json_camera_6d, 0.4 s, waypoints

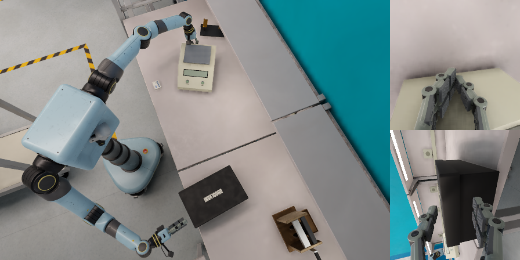R -54 476 1108, 84 -41 36, -18 41 90, 57. L 4 -572 1488, 28 43 86, 95 0 -31, 0. Camera 2103, -1 -31 -95
{"right": {"position": [-0.054, 0.476, 1.108], "rotation": [0.517, 0.814, -0.264, -0.183, 0.406, 0.895], "gripper": 0.057}, "left": {"position": [0.004, -0.572, 1.488], "rotation": [0.130, -0.903, 0.409, 0.952, -0.001, -0.305], "gripper": 0.000}}

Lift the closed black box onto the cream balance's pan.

{"right": {"position": [-0.055, 0.478, 1.108], "rotation": [0.516, 0.815, -0.263, -0.183, 0.405, 0.896], "gripper": 0.057}, "left": {"position": [-0.002, -0.542, 1.483], "rotation": [0.338, -0.844, 0.416, 0.909, 0.178, -0.377], "gripper": 0.000}}
